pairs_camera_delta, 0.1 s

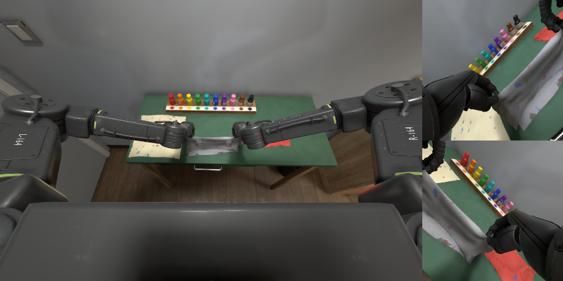R 110 -15 670, 0 47 88, -13 -87 47, 0, tips 14 40 101, 20 49 105, 5 47 103, -8 36 47, -18 35 42. L -91 -15 671, 0 47 88, -15 87 -47, 0, tips 15 -41 101, 20 -50 105, 5 -46 103, -9 -36 47, -18 -35 42. Base. Head 0 62. Camera 1493, 0 -47 -88

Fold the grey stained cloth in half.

R: position x=+0 y=-8 z=+23 rotation rx=+0.2 ry=-0.1 rz=+0.0 thumb thumb_x=+0 thumb_y=+7 thumb_z=-3 index index_x=-1 index_y=-6 index_z=-2 middle middle_x=+0 middle_y=-4 middle_z=-2 ring ring_x=+0 ring_y=-1 ring_z=+1 little little_x=+1 little_y=-1 little_z=+1 | L: position x=+0 y=-8 z=+23 rotation rx=+0.2 ry=+0.1 rz=-0.1 thumb thumb_x=+1 thumb_y=-12 thumb_z=-6 index index_x=-2 index_y=+10 index_z=-4 middle middle_x=+0 middle_y=+6 middle_z=-3 ring ring_x=+0 ring_y=+0 ring_z=+0 little little_x=+0 little_y=+0 little_z=+0 | base forward=+0 left=+0 turn_left=+0.0 | head pan=-0.1 tilt=+0.0
